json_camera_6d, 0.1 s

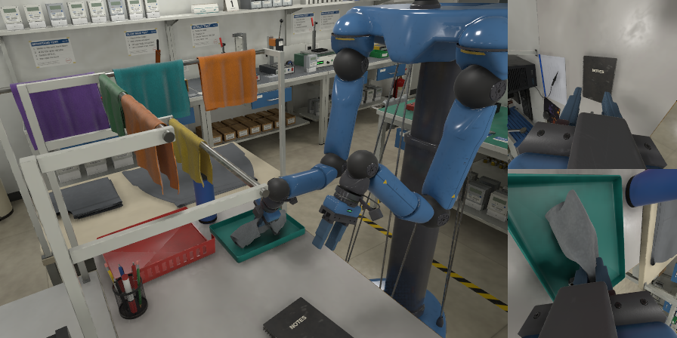R 22 187 1330, -24 55 80, -45 -79 41, 16. L 183 192 950, -38 91 18, 77 21 60, 40. Base. Camera 834, -5 -89 -45
{"right": {"position": [0.022, 0.187, 1.330], "rotation": [-0.859, 0.269, -0.436, -0.455, -0.793, 0.406], "gripper": 0.016}, "left": {"position": [0.183, 0.192, 0.950], "rotation": [-0.511, -0.368, 0.777, 0.770, 0.207, 0.604], "gripper": 0.040}, "base": [0.000, 0.000, 0.000]}

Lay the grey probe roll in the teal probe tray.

{"right": {"position": [0.027, 0.196, 1.324], "rotation": [-0.859, 0.269, -0.436, -0.459, -0.783, 0.420], "gripper": 0.008}, "left": {"position": [0.183, 0.192, 0.950], "rotation": [-0.511, -0.369, 0.777, 0.769, 0.207, 0.604], "gripper": 0.041}, "base": [0.000, 0.000, 0.000]}
